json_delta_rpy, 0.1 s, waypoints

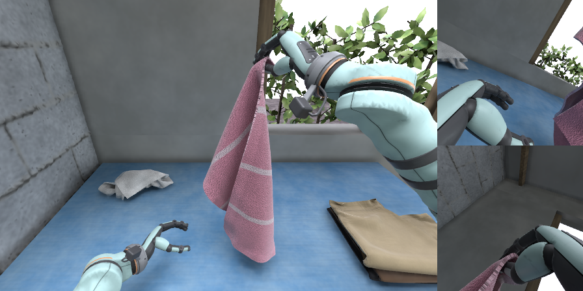R 584 -78 1348, 76 54 -38, 36 15 92, 0, tips 14 33 103, 18 42 104, 3 39 106. L 542 91 915, 20 -94 -28, -98 -21 0, 56, tips 13 -5 105, 18 -74 105, 4 -74 105. Base. Head 0 20. Camera 158 0 1394, 89 0 -46, 0 -100 0

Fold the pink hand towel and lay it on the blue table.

{"right": {"position": {"x": -0.4, "y": 0.0, "z": 1.6}, "rotation": {"roll": -0.2, "pitch": 0.9, "yaw": 7.1}, "thumb": {"thumb_x": 5.4, "thumb_y": 37.2, "thumb_z": -24.9}, "index": {"index_x": -2.0, "index_y": -23.0, "index_z": -14.0}, "middle": {"middle_x": 1.8, "middle_y": -15.5, "middle_z": -10.1}}, "left": {"position": {"x": -0.1, "y": 0.8, "z": 0.7}, "thumb": {"thumb_x": 0.2, "thumb_y": 0.4, "thumb_z": 0.0}, "index": {"index_x": 0.0, "index_y": -0.2, "index_z": 0.0}, "middle": {"middle_x": 0.0, "middle_y": 0.2, "middle_z": 0.0}}, "base": {"forward": 0.9, "left": 0.3, "turn_left": 0.0}, "head": {"pan": 0.3, "tilt": 0.2}}
